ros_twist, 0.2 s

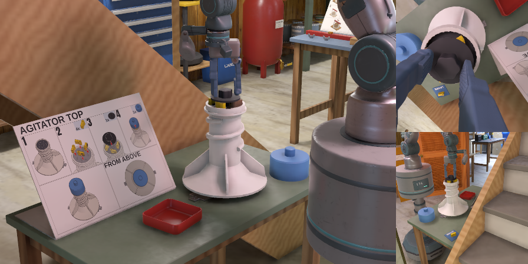R 514 132 291, 0 0 -100, 52 86 0, 47. Base. Camera -925 1053 778, 81 -48 -34, -51 -86 0

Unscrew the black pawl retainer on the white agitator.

twist: {linear: {x: 0.031, y: -0.040, z: -0.002}, angular: {x: 0.01, y: 0.00, z: -2.20}}
gripper: {position: 0.047}
cmd_vel: {linear: {x: 0.000, y: 0.000}, angular: {z: 0.00}}
